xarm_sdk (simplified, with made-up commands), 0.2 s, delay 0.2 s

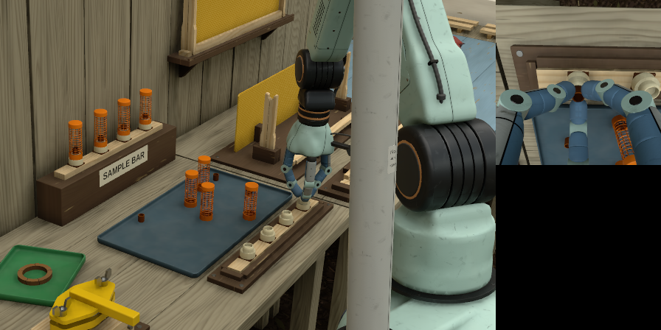R 381 -171 59, 0 0 -100, 16 99 0, 8, tips 0 -12 146, 11 6 147, -10 6 147. Base. Camera -594 898 776, 66 -62 -42, -66 -75 7
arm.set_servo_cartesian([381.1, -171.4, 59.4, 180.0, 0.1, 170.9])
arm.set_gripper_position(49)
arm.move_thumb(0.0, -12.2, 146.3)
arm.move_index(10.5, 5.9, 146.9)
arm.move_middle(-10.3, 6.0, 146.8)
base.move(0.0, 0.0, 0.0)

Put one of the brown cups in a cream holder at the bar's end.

arm.set_servo_cartesian([381.1, -171.3, 59.5, 180.0, 0.1, 170.9])
arm.set_gripper_position(65)
arm.move_thumb(0.0, -14.4, 146.3)
arm.move_index(12.7, 6.9, 146.9)
arm.move_middle(-12.4, 7.1, 146.8)
base.move(-0.1, 0.1, 0.0)
